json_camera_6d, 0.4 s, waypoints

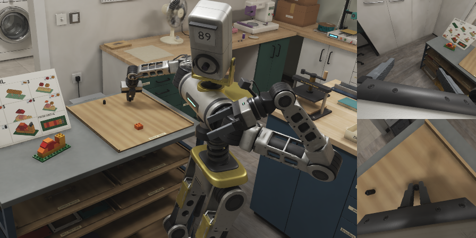R -269 -117 2171, -17 58 79, 96 -6 26, 14. L 94 22 1097, -89 40 22, 7 -35 93, 110. Base. Camera 985, 7 -88 -47
{"right": {"position": [-0.269, -0.117, 2.171], "rotation": [-0.202, -0.810, 0.551, 0.964, -0.065, 0.259], "gripper": 0.014}, "left": {"position": [0.094, 0.022, 1.097], "rotation": [-0.454, -0.844, -0.286, 0.069, -0.353, 0.933], "gripper": 0.110}, "base": [0.000, 0.000, 0.000]}

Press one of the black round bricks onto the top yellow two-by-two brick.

{"right": {"position": [-0.292, -0.134, 2.105], "rotation": [-0.291, -0.802, 0.522, 0.932, -0.113, 0.346], "gripper": 0.000}, "left": {"position": [0.095, 0.022, 1.097], "rotation": [-0.454, -0.844, -0.287, 0.069, -0.354, 0.933], "gripper": 0.110}, "base": [0.000, 0.000, 0.000]}
